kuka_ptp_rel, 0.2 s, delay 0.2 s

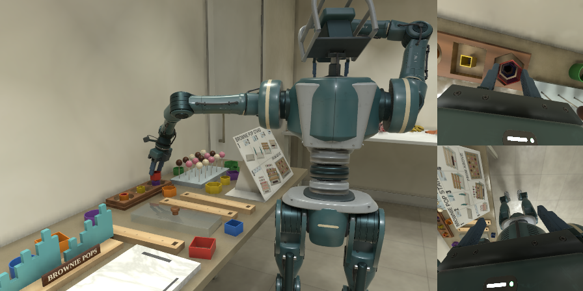R joints 141 15 -90 94 -39 98 -97, 288 2 501, 0 0 -100, 0 -100 0, 110. L joints 83 113 -112 82 -103 47 56, 175 761 85, 9 37 -93, 97 -22 0, 46. Torso joints 477. Base. Camera -1171 66 527, 94 27 -21, 27 -96 -2

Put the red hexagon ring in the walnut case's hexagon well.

R: PTP_REL {A1 -0.04, A2 0.01, A3 -0.03, A4 0.11, A5 -0.04, A6 -0.10, A7 0.04}
L: PTP_REL {A1 2.02, A2 -0.18, A3 -1.88, A4 -0.50, A5 -0.62, A6 -0.10, A7 0.00}
L: GRIP(42.4)
